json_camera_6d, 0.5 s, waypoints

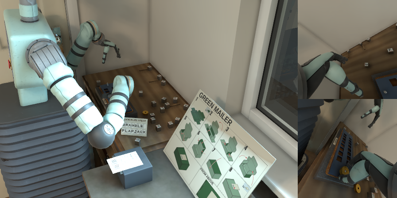R -117 39 1524, 0 84 55, -3 -55 84, 14, tips 13 20 105, 12 56 106, 5 36 62. L -190 -204 1704, 5 87 49, -70 38 -60, 81, tips 12 10 103, 20 -89 104, 5 -89 105. Base. Camera 933, 0 -84 -55
{"right": {"position": [-0.117, 0.039, 1.524], "rotation": [-0.999, 0.020, -0.025, -0.032, -0.547, 0.836], "gripper": 0.014, "thumb": [0.013, 0.020, 0.105], "index": [0.012, 0.056, 0.106], "middle": [0.005, 0.036, 0.062]}, "left": {"position": [-0.190, -0.204, 1.704], "rotation": [0.709, 0.312, -0.632, -0.703, 0.377, -0.603], "gripper": 0.081, "thumb": [0.012, 0.010, 0.103], "index": [0.020, -0.089, 0.104], "middle": [0.005, -0.089, 0.105]}, "base": [0.000, 0.000, 0.000]}

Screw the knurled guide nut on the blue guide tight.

{"right": {"position": [-0.117, 0.040, 1.524], "rotation": [-0.999, 0.020, -0.025, -0.032, -0.546, 0.837], "gripper": 0.000, "thumb": [0.016, 0.055, 0.090], "index": [0.018, 0.025, 0.090], "middle": [0.005, 0.037, 0.058]}, "left": {"position": [-0.190, -0.204, 1.704], "rotation": [0.709, 0.312, -0.632, -0.703, 0.377, -0.603], "gripper": 0.081, "thumb": [0.012, 0.010, 0.104], "index": [0.020, -0.089, 0.104], "middle": [0.005, -0.090, 0.105]}, "base": [0.000, 0.000, 0.000]}
